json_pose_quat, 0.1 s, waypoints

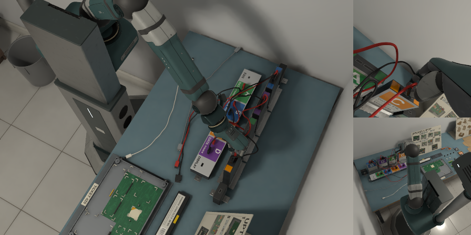R -113 -629 176, -12 -7 -99, -15 -98 9, 0, tips 11 40 124, 18 56 125, 7 45 63. Base. Camera -589 -782 1431, 35 28 -89, 49 -87 -7
{"arm": {"position": [-0.113, -0.629, 0.176], "rotation": [0.039, 0.994, -0.078, -0.058], "gripper": 0.000, "thumb": [0.011, 0.040, 0.124], "index": [0.018, 0.056, 0.125], "middle": [0.007, 0.045, 0.063]}, "base": [0.000, 0.000, 0.000]}

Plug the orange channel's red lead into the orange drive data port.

{"arm": {"position": [-0.112, -0.629, 0.173], "rotation": [0.038, 0.994, -0.079, -0.058], "thumb": [0.016, 0.054, 0.119], "index": [0.019, 0.041, 0.120]}, "base": [0.001, 0.000, 0.000]}
